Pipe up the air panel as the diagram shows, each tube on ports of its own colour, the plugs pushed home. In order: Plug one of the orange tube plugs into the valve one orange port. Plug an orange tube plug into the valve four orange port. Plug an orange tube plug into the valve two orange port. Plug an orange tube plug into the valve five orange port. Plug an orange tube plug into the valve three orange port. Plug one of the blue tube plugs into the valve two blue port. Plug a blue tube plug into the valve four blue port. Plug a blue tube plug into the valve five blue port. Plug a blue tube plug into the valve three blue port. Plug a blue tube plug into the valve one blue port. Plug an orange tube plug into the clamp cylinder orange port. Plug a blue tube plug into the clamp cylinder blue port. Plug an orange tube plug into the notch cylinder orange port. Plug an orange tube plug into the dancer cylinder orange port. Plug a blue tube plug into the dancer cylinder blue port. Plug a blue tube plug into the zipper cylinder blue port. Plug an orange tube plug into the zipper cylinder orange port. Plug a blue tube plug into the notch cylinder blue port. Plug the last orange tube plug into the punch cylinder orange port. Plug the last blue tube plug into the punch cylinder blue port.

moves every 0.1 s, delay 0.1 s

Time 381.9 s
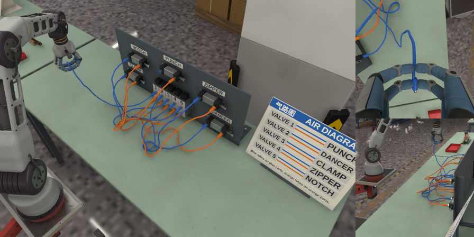C548 R373699519497600505416500446000t518492629i518508629m482511630r482489630e366611426

R558498479499525500500
R559498480500525500500
R559498479500525499500
R559497479499525499500
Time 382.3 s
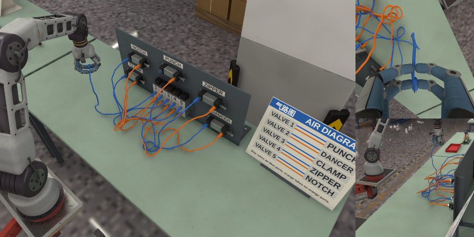C548 R402697509499600506401500486000t518492629i518508629m482511630r482489630e376609418

R559498479499525499500
R559498480499525499500
R558499481500524499500
R557502483500524500500
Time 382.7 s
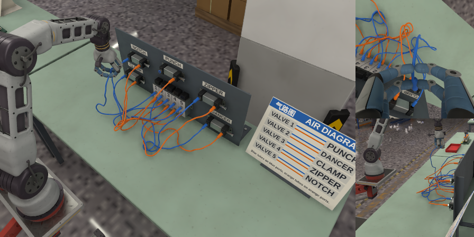C548 R428696499501600505403500524000t518492629i518508629m482511630r482489630e384609416

R554505488499522500500
R549512496499520499500
R543515504499518499500
R538517510500515499500
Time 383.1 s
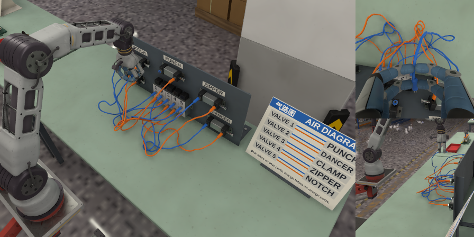C548 R448699495502600504414500551000t518492629i518508629m482511630r482489630e392613419

R532518514500510499500
R524514516500506500500
R517510515500504500500
R511506511
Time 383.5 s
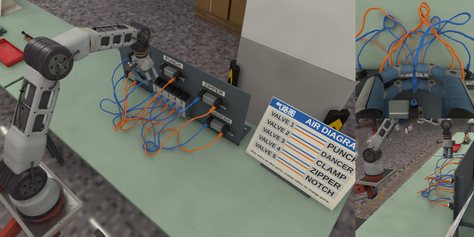C548 R463706500503600503424500565000t518492629i518508629m482511630r482489630e402621427

R506503507
R503500504
hold
hold
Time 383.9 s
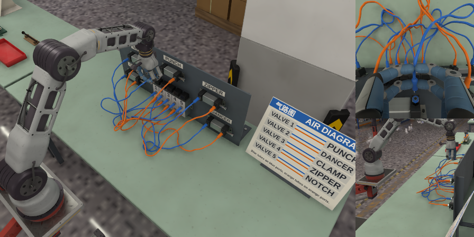C548 R466708504503600503425500566000t518492629i518508629m482511630r482489630e405625430

hold
hold
Rt501514490m500475483
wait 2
R501500501t500514490
R503500503499500501500
R505500506498501501500i500478484
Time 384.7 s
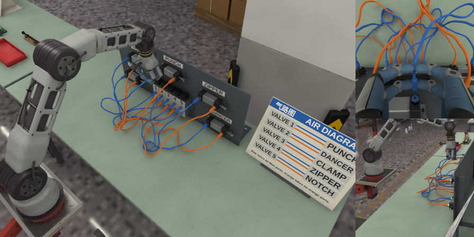C548 R466707504503600503425500566000t519492630i518508629m482510631r482489631e406626431

R506499508498501501500
R506499508499501501500
R506500507
R506500506
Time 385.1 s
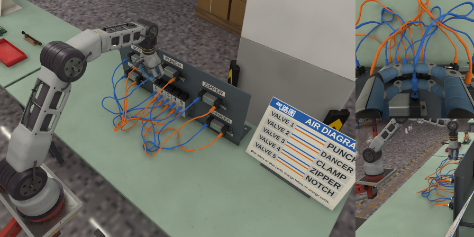C548 R469707507502600501426501567000t519493630i518508629m482510631r482489631e408629434

R505500506
R506500506
R506500507
R506501507
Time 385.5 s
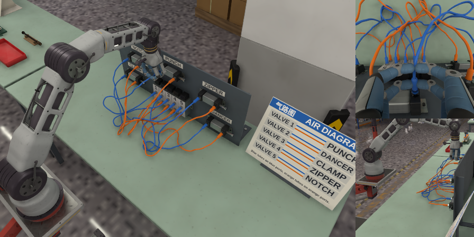C548 R471707509502600501426500567000t519493630i518508630m482510631r482489631e410632436

R504500505
R504500505
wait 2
R502500502
R500500500
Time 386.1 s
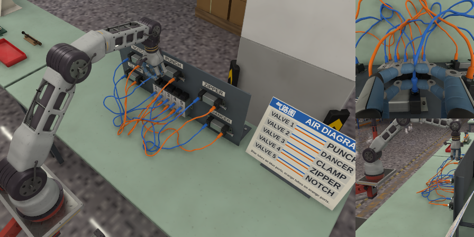C548 R471707509502600501426500567000t519493630i518508630m482510631r482489631e410633437

R499500499
R499500499
Rr500526482
hold
hold
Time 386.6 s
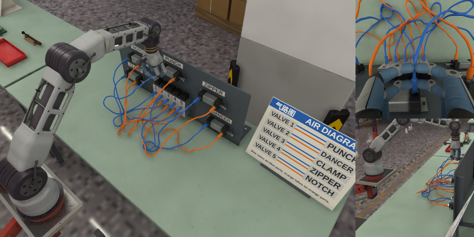C548 R471707509502600501426500567000t519492630i518508630m482510631r482489631e410632436

R500500500t499513491i500480486m500478485r500524485
Rt499505495i500490493m500488492r500513492
Rt500496499i500502499m500500498r500501498
R500500500t500492501i500507501m500505500r500496500
R500499500t500492501i500508501m500505500r500496500
R500498500t500495501m500505500r500496500
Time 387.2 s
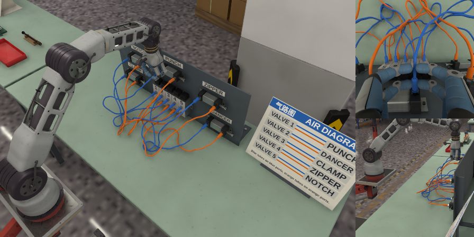C548 R471707509502600501426500567008t518487630i518511630m482513630r482486630e410632436

R499495499t500499500i500503500m500502500r500498500
R497491497r500499500
R493485492i500499500m500499500r500501500
R489480487t500498500i500501500m500501500r500499500
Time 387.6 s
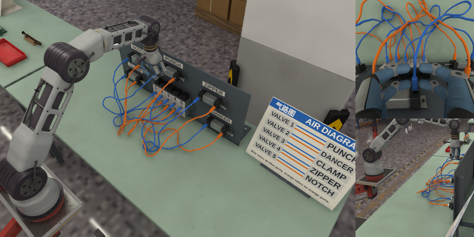C548 R470704508502600501426500567015t518485631i518516630m482516630r482484631e409631435

R484475481t500495500i500505500m500505500r500496500
R480474476t500491500i500509500m500508500r500492500
R475476471t500489501i500511500m500511500r500489500
R472480467t500489501i500512500m500511500r500488500
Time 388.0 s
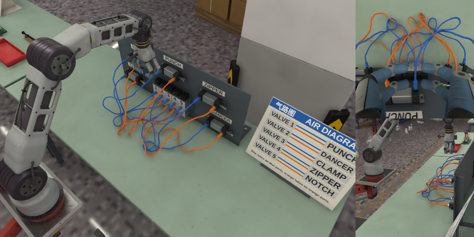C548 R461693497502600502426500567031t518476631i518523631m482523630r482478631e400618424

R469483464t500491501i500510501m500510501r500489501
R468485463
R468486463m500504501
R470488465m500502501r500499501
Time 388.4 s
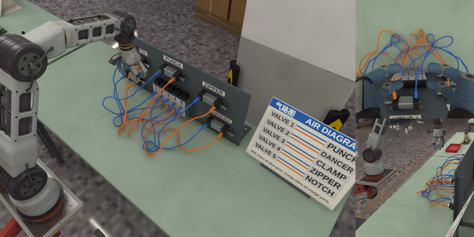C548 R448687484502600502426500567048t518468632i518532631m482532631r482468631e390609412

R476490472
R482493479
R489496488
R495498495
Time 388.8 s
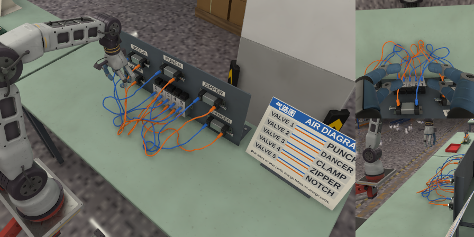C548 R438683472502600502426500567049t518467632i518533631m482533632r482467632e380603399

R499499499
hold
hold
hold
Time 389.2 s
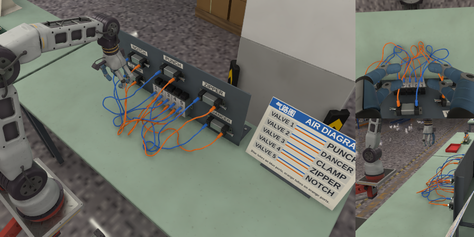C548 R438682472502600501426500567049t518467632i518533631m482533632r482467632e379603398

hold
hold
hold
hold
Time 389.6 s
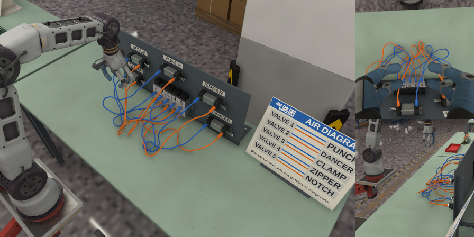C548 R438682472502600501426500567049t518467632i518533631m482533632r482467632e379603398

hold
hold
hold
hold
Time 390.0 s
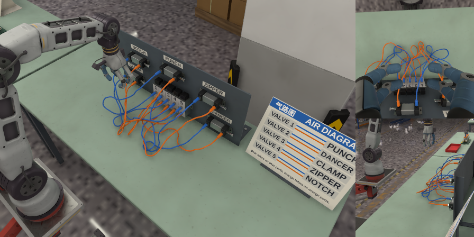C548 R438682472502600501426500567049t518467632i518533631m482533632r482467632e379603398

done
